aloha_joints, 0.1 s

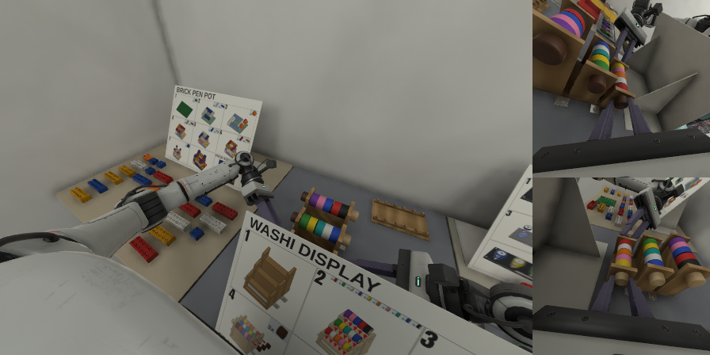R joints 50 51 -69 115 -88 44 -45, 404 -19 61, 9 79 -61, 99 -2 12, 30. L joints 44 40 -43 72 -63 101 -44, 409 154 64, -44 -78 -45, -71 0 70, 31. Torso joints 384. Base. Camera 144 44 514, 67 39 -63, 51 -86 0
[0.765, 0.699, -0.758, 1.255, -1.094, 1.756, -0.760, 0.24, 0.874, 0.896, -1.207, 2.012, -1.543, 0.762, -0.789, 0.24, 0.384, 0.000, 0.000, 0.000]

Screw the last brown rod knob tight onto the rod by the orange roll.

[0.758, 0.697, -0.760, 1.261, -1.090, 1.752, -0.760, 0.16, 0.873, 0.891, -1.208, 2.012, -1.547, 0.758, -0.785, 0.15, 0.384, 0.000, 0.000, 0.000]
